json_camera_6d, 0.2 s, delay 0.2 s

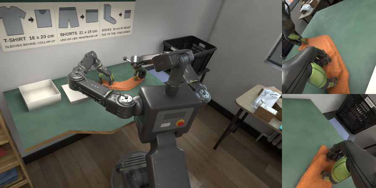R -29 -131 1465, -16 78 60, 53 -45 72, 43, tips 15 17 124, 21 75 125, 4 76 125, -12 75 121, -27 77 110. L -261 -81 1340, -15 77 62, -99 -9 -12, 47, tips 15 -16 125, 21 -79 126, 4 -78 125, -13 -77 122, -28 -79 109. Base. Camera 820, 16 -77 -61
{"right": {"position": [-0.029, -0.131, 1.465], "rotation": [-0.830, -0.440, 0.343, 0.533, -0.445, 0.719], "gripper": 0.043, "thumb": [0.015, 0.017, 0.124], "index": [0.021, 0.075, 0.125], "middle": [0.004, 0.076, 0.125], "ring": [-0.012, 0.075, 0.121], "little": [-0.027, 0.077, 0.110]}, "left": {"position": [-0.261, -0.081, 1.340], "rotation": [0.031, 0.626, -0.779, -0.989, -0.094, -0.115], "gripper": 0.047, "thumb": [0.015, -0.016, 0.125], "index": [0.021, -0.079, 0.126], "middle": [0.004, -0.078, 0.125], "ring": [-0.013, -0.077, 0.122], "little": [-0.028, -0.079, 0.109]}, "base": [0.000, 0.000, 0.000]}

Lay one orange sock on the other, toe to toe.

{"right": {"position": [-0.026, -0.131, 1.471], "rotation": [-0.830, -0.440, 0.344, 0.534, -0.445, 0.719], "gripper": 0.029, "thumb": [0.015, 0.028, 0.123], "index": [0.021, 0.071, 0.125], "middle": [0.004, 0.072, 0.125], "ring": [-0.012, 0.070, 0.121], "little": [-0.027, 0.071, 0.110]}, "left": {"position": [-0.267, -0.079, 1.342], "rotation": [0.031, 0.626, -0.779, -0.989, -0.095, -0.116], "gripper": 0.033, "thumb": [0.016, -0.024, 0.124], "index": [0.021, -0.074, 0.125], "middle": [0.004, -0.074, 0.124], "ring": [-0.013, -0.070, 0.122], "little": [-0.028, -0.072, 0.109]}, "base": [0.000, 0.000, 0.000]}
